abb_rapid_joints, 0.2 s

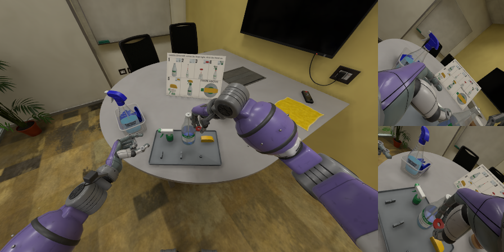R joints 66 29 -46 113 39 -83 24, 500 -42 196, 0 0 -100, 85 53 0, 20, tips 15 29 124, 24 64 125, 6 63 126, -10 42 57. L joints -3 38 -6 123 -33 -7 148, 438 179 190, 57 -81 -13, -82 -58 -1, 28, tips 15 -17 124, 15 -76 125, 6 -44 74, -10 -40 66. Torso joints 456. Base. Head 0 48. Camera 154 0 590, 67 0 -74, 0 -100 0
T_ROB_R: MoveAbsJ [66.0,29.1,-46.3,112.7,39.4,-83.1,24.4], vmax, fine, tool0;
T_ROB_R: g_MoveTo 19.8;
T_ROB_R: Set_thumb [15.1,28.9,124.2];
T_ROB_R: Set_index [24.0,64.5,125.3];
T_ROB_R: Set_middle [6.0,62.9,125.6];
T_ROB_R: Set_ring [-10.0,42.2,56.9];
T_ROB_L: MoveAbsJ [-3.2,38.0,-6.4,122.7,-32.6,-7.2,148.3], vmax, fine, tool0;
T_ROB_L: g_MoveTo 27.6;
T_ROB_L: Set_thumb [15.0,-17.3,124.3];
T_ROB_L: Set_index [14.9,-76.2,125.2];
T_ROB_L: Set_middle [6.4,-43.6,74.2];
T_ROB_L: Set_ring [-9.9,-40.1,65.8];
Set_torso [455.6];
Set_base [0.0,0.0,0.0];
Set_head [0.0,48.0];

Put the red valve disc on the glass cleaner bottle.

T_ROB_R: MoveAbsJ [74.2,24.9,-45.7,103.3,48.5,-82.7,13.2], vmax, fine, tool0;
T_ROB_R: g_MoveTo 5.1;
T_ROB_R: Set_thumb [15.7,35.5,122.8];
T_ROB_R: Set_index [23.7,60.6,124.6];
T_ROB_R: Set_middle [6.0,59.1,124.4];
T_ROB_R: Set_ring [-10.0,42.2,56.8];
T_ROB_L: MoveAbsJ [-10.2,38.8,1.1,122.5,-31.3,-0.6,148.8], vmax, fine, tool0;
T_ROB_L: Set_thumb [15.1,-17.0,124.2];
T_ROB_L: Set_index [14.9,-76.3,125.2];
T_ROB_L: Set_middle [6.4,-43.2,73.7];
Set_base [-0.1,0.1,0.0];
